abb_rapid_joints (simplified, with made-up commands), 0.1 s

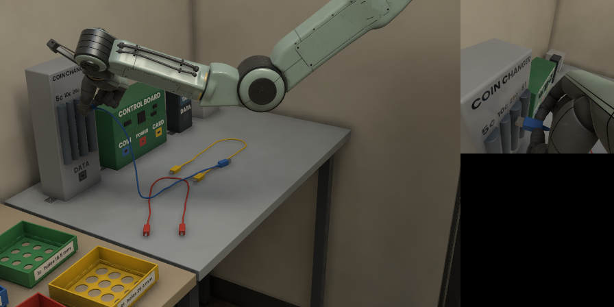R joints -21 44 66 -47 -102 113, 786 96 230, 45 -7 -89, -12 -99 2, 3, tips 20 39 128, 24 68 132, 8 54 75, -14 51 67. Torso joints 741. Camera 46 1352 782, 27 -86 -42, -95 -30 0
MoveAbsJ [-21.5,44.5,65.5,-47.0,-102.4,113.3], v10, fine, tool0;
g_MoveTo 3.2;
Set_thumb [19.8,38.7,128.0];
Set_index [24.2,68.2,131.8];
Set_middle [8.0,53.8,75.5];
Set_ring [-13.7,51.5,67.2];
Set_torso [740.6];

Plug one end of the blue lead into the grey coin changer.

MoveAbsJ [-21.5,44.6,65.5,-47.0,-102.5,113.2], v200, fine, tool0;
g_MoveTo 0.0;
Set_thumb [21.8,48.5,124.2];
Set_index [26.2,57.2,125.6];
Set_middle [8.0,53.6,75.5];
Set_ring [-13.7,51.3,66.9];
Set_torso [713.3];
